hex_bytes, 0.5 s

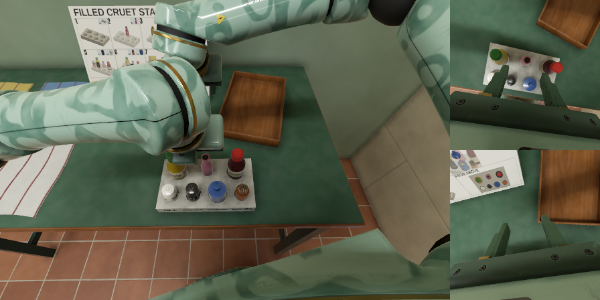R -63 327 404, 0 87 50, 100 0 2, 56. L -58 321 226, 0 91 42, 100 -1 1, 56. Base. Head -15 56. Camera 1327, 0 83 56, 100 0 0

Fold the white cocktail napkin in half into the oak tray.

8008008008008008007D58008008008008008007DD88CABC800800800
